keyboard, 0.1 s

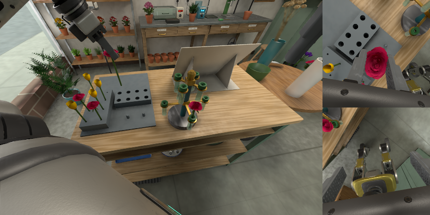R 227 62 122, 0 100 0, 87 0 -50, 110. L -166 165 392, 32 91 26, 61 1 -80, 31. Base. Head 30 48. Camera 484, 0 74 67, 100 0 0

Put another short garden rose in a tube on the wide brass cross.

L> d23 f3 s5 e4 x1
